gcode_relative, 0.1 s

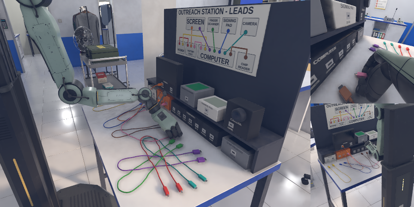R 604 -188 -2, 45 3 -89, 6 -100 0, 5, tips 23 39 128, 24 75 130, 8 52 89, -13 48 79. Camera 172 -937 566, 35 84 -42, 92 -39 -1

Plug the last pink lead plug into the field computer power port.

G91 G1 X0.2 Y-0.1 Z0.7 A0.0 B0.0 C0.0 S0.5
M100 (thumb) 0.2 1.9 0.1
M100 (index) 0.5 -2.0 0.0
